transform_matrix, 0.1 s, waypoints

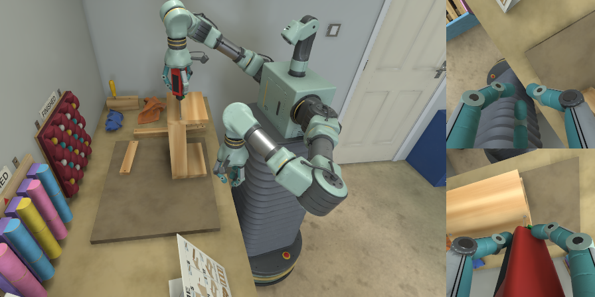R 474 -42 474, -3 -3 -100, 80 60 -4, 33, tips 0 -20 144, 27 8 145, -23 12 145. L 381 276 295, 0 0 -100, 98 -18 0, 18, tips 0 17 146, 15 -9 147, -15 -8 147. Base. Camera 627 822 900, -28 -73 -63, -95 32 6
right matrix: -0.596 0.803 -0.027 0.474 0.803 0.595 -0.034 -0.042 -0.011 -0.042 -0.999 0.474; gripper: 0.033; thumb: 0.000 -0.020 0.144; index: 0.027 0.008 0.145; middle: -0.023 0.012 0.145
left matrix: 0.178 0.984 0.002 0.381 0.984 -0.178 -0.001 0.276 -0.001 0.002 -1.000 0.295; gripper: 0.018; thumb: 0.000 0.017 0.146; index: 0.015 -0.009 0.147; middle: -0.015 -0.008 0.147
base: 0.000 0.000 0.000

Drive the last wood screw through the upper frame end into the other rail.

right matrix: -0.582 0.812 -0.045 0.474 0.813 0.581 -0.033 -0.042 -0.001 -0.055 -0.998 0.460; gripper: 0.019; thumb: 0.000 0.011 0.123; index: -0.017 -0.010 0.112; middle: 0.019 -0.011 0.110
left matrix: 0.171 0.985 -0.002 0.382 0.985 -0.171 -0.007 0.276 -0.007 -0.001 -1.000 0.294; thumb: 0.000 0.017 0.147; index: 0.016 -0.009 0.147
base: 0.000 0.000 -0.001
